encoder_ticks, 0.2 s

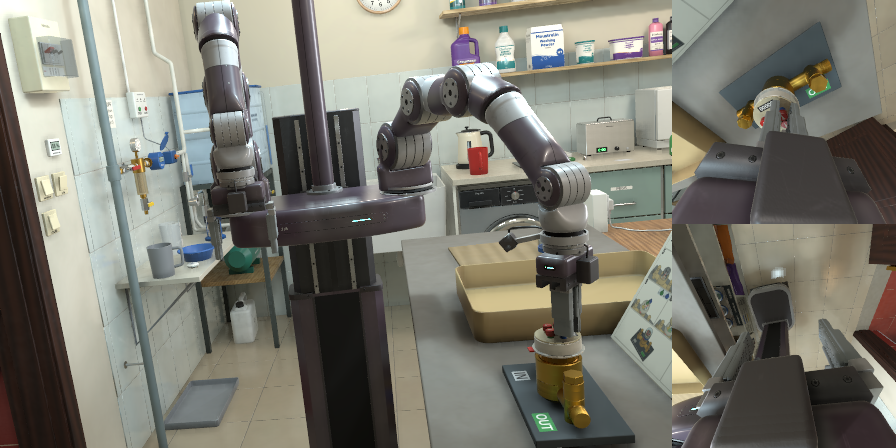R joints -7 -8 32 123 0 33 7, 310 -160 1133, 0 0 -100, 0 -100 0, 94. L joints 18 53 21 57 0 49 23, 551 351 1004, 0 0 -100, 67 -74 0, 14. Torso joints 852. Base. Camera 1472 -7 1394, -98 2 -20, 4 99 -11
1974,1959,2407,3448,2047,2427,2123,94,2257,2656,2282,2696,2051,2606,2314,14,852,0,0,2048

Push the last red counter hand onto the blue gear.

1974,1959,2406,3447,2047,2428,2123,94,2257,2648,2282,2701,2050,2608,2315,7,851,0,0,2048
